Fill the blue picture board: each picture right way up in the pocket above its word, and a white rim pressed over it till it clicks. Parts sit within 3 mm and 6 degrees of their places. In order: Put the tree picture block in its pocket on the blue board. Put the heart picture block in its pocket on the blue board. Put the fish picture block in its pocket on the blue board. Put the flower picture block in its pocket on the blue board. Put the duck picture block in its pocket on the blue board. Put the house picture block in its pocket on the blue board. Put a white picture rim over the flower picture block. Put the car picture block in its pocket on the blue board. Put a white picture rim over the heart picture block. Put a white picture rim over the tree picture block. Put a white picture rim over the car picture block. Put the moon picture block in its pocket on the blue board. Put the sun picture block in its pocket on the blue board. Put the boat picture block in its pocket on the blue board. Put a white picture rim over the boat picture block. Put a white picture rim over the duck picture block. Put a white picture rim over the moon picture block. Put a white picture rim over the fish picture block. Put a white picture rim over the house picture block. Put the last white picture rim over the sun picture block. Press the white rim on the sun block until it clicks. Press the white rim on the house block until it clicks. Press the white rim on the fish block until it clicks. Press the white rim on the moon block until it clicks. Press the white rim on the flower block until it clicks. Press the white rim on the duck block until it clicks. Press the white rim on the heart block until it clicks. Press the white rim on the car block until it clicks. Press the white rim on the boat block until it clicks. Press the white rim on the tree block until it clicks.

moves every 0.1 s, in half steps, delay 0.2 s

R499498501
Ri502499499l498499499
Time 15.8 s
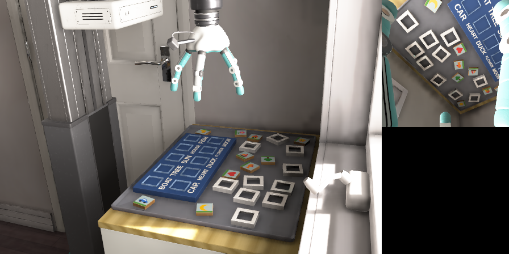C522 R504569490500600500534500594158t500410647i585472647m553573647r447573647l415472647e463423534

Ri510497495l490497495
Ri519494489l481494489
Ri518494489l482494489
Ri516495489l484495489
Ri512496490l488496490
Ri507498494
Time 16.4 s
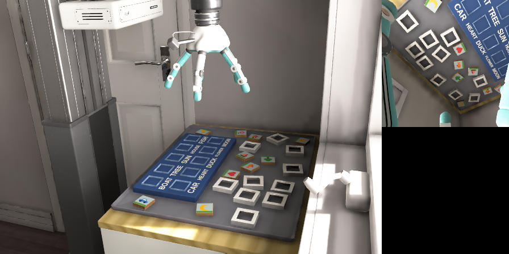C522 R504569490500600500534500594158t500410647i604466636m553573647r447573647l396466636e463423534

Ri505499496
hold
R497500500t500504500m498497500r502497500l499500500
R496502499500498500500t500507500m496494500r504494500
R496506496500494500500t500510500m494492500r506492500
R496512496500492500500t500511500m494491500r506491500
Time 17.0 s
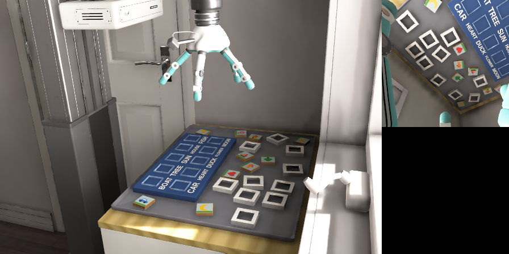C522 R504569490500600500534500594158t500412647i613464629m552571647r448571647l387463628e463424534

R496518493500488500500t500509500m494491500r506491500
R493522490500486500500t500507500m494491500r506491500
R493524490499484499500t500505500m493491500r507491500
R493524490499484499500t500505500m494493500r506493500
R493522490500484500500t500506500m497497500r503497500
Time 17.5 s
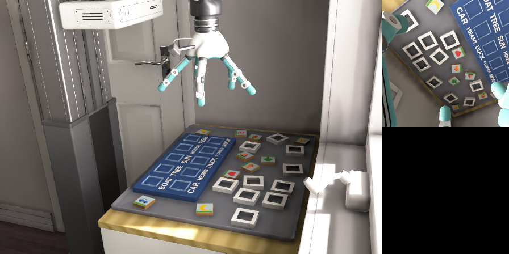C522 R503573488500600500524500597128t500427647i613464629m542558647r458558647l387463629e465427530

R494518492500486500500t500507500m498498500r502498500
R496512493500490500500t500510500i497500502m493490499r507490499l501500501
R496508499t500497500i500499500m500499500r500499500l500500499
R497504500500498500500t500498500m501501500r499501500
Rt500500499i501500499m501501500r499501500l500500499
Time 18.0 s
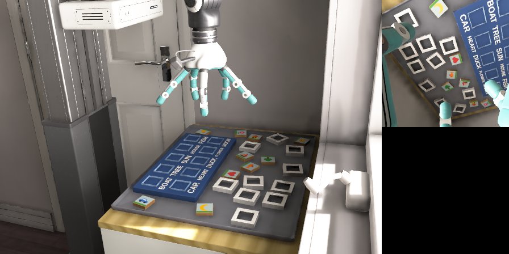C522 R502579486500600500512500599106t500437647i612464630m535549647r465549647l387463630e466430527

Rt500503500m501502500r499502500l497499497
Rt500502500
Rl496499496
Rl496499496
R496496501
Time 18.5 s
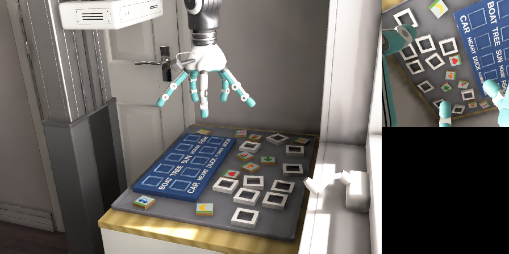C522 R502579486500600500512500599111t500436647i612464629m537551647r463551647l389464631e466430527

Rl498499498
Rl498499498
R497498503l497499497
Rl497499497
R499498501
R500500503t500502500m499499500r501499500l498499498
R504506507t500505500m497496500r503496500
R510514515t500508500m495493500r505493500
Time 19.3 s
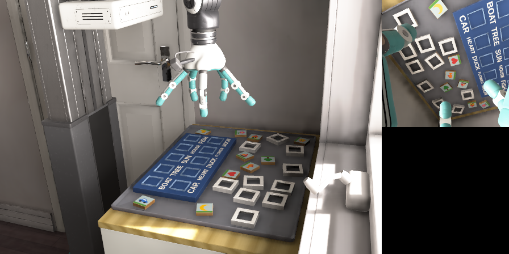C522 R502579486500600500512500599111t500436647i612464629m537551647r463551647l389464631e466430527

R524530532t500510500m494491500r506491500
R540550550t500510500m493490500r507490500
R553566566t500511500m493490500r507490500
R560574573499502499500t500511500m493490500r507490500
R565578577t500506499i500500501m497496499r503496499l501500500
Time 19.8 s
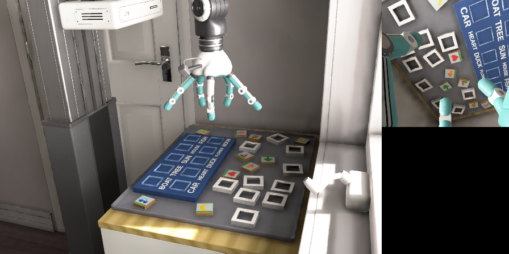C522 R509587494499600500512500599087t500448647i612464629m530541647r470541647l387463629e476437528

R565578580t500522493i497501503m488484494r512484494l503501502
R565578580t500502500i501500500m499498500r501498500l500500499
R563580578t500509498i499500501m495493498r505493498l498500499
R563580578501502499500t500492503i502499499m504505502r496505502
R565578577
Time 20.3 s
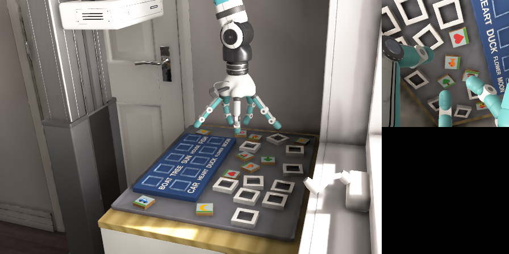C522 R527609515499600499512501599056t500465645i612464630m521529645r479529645l392465633e495454536

R563578576m503504502r497504502l497499497
R562576574l498499498
R554566564
R543554553
R527534535
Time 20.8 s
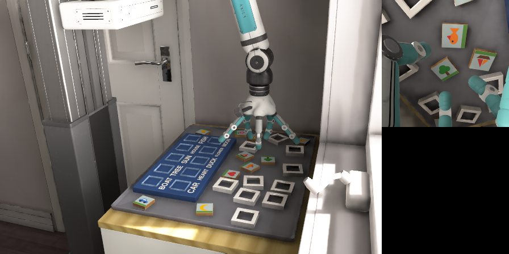C522 R544630535499600500513500599066t500459646i612463630m524533647r476533647l387463629e508475549

R516518518
hold
hold
R497498500
R497498500
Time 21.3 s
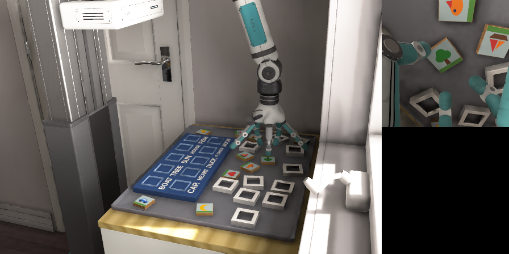C522 R550637542500600500513500599066t500459646i612463630m524533647r476533647l387463629e510481552

R497502500t500502500i501500499m498498500r502498500
R497516497t500501500m499499500r501499500
R497530497t500511497i499500500m494491497r506491497l503501502
R499536499t500501500i501500499m499498500r501498500l501500500
R497536500t500503499m498497499r502497499
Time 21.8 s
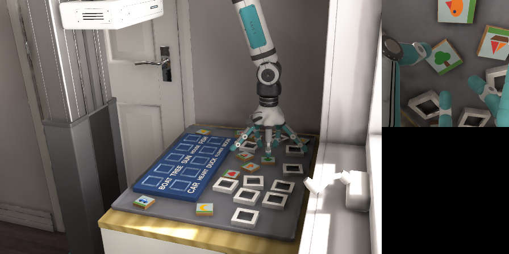C522 R550641542500600500513500599060t500462646i611464631m522531646r478531646l388463629e510485552

R497530500t500511496i501500499m493491496r507491496l502501502
R499522499t500499501i504499496m501501501r499501501l499500500
Rt500497502
Rt500493503i504499496m505506503r495506503l498499499
Ri502499498m502503501
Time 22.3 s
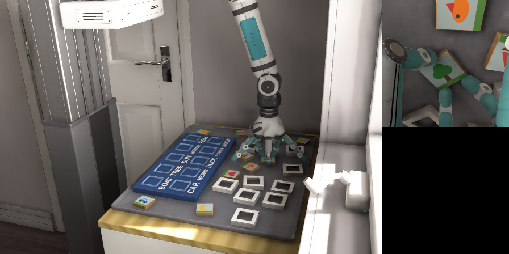C522 R550648542500600500513500599052t500466646i609465633m520527646r481527646l388464630e510492552

Ri502499498m502503501
Rt500501500i503499497m499499500r500499500
Rt500505500m497497500r502497500
R496498499
Rt500505500m497496500r503496500
R499500499t500505500m498496500r503496500
Rt500500499m499498500
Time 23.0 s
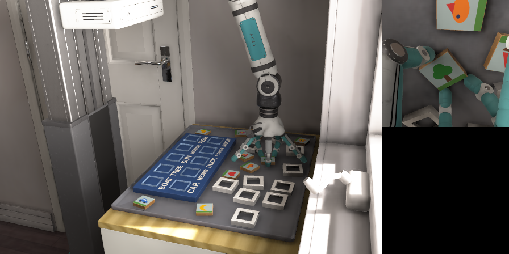C522 R550647542500600500513500599049t500468647i609465633m519526646r481526646l389464631e510491552

Rt500503499m499498499r501498499l499500499
Rt500505498i500500499m498497498r501497498l501501501
Ri498500501r501498499l503501503
Ri498501502l504501503
R497496500i499500501l503501503
R497488500r501497499
